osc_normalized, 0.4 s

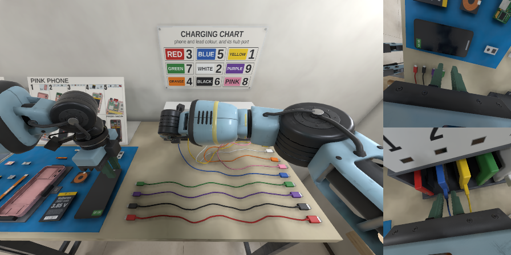R 654 58 47, 64 -1 -77, -1 -100 1, 20. L 451 241 82, -1 0 -100, 100 1 -1, 21. Base. Head 0 37. Camera 217 0 426, 80 0 -61, 0 -100 0

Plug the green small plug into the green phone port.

[-0.309, -0.082, 0.228, -0.175, -0.095, 0.108, 0.57, -0.004, -0.109, -0.097, 0.000, 0.000, 0.000, 0.62, 0.000, 0.000, 0.000, 0.000, 0.000]
